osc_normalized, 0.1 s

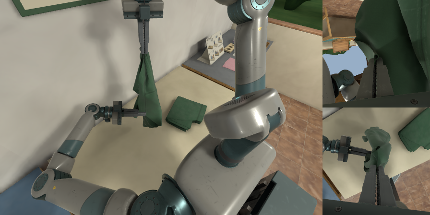R 520 -51 668, 0 0 -100, -42 -91 0, 4. L 493 -13 320, -50 -85 -17, 86 -51 0, 3. Base. Camera 58 263 955, 48 -45 -75, -64 -77 5

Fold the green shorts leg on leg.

[0.000, 0.000, 0.000, 0.000, 0.000, 0.000, 1.00, 0.000, 0.000, 0.000, 0.000, 0.000, 0.000, 1.00, 0.000, 0.000, 0.000]
